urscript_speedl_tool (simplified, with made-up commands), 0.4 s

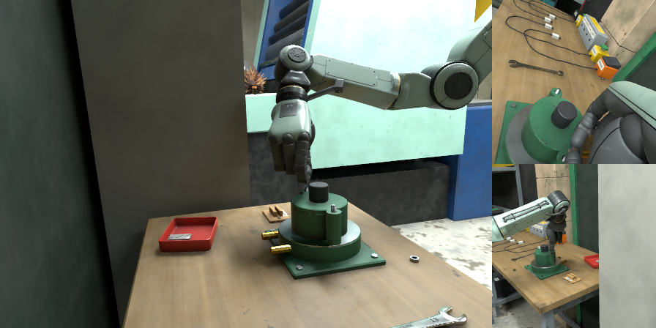R 105 177 629, 10 99 -3, -32 0 -95, 1, tips 22 41 128, 25 68 131, 8 54 75, -13 52 68. Camera 1110, -1 21 98, 100 5 0

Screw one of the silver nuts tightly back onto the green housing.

speedl(in_tool([-0.002, 0.000, 0.036, 0.00, 0.00, 0.00]), a=5)
rq_move(255)
set_thumb([0.000, 0.000, 0.000])
set_index([0.000, 0.000, 0.000])
set_middle([0.000, 0.000, 0.000])
set_ring([0.000, 0.000, 0.000])
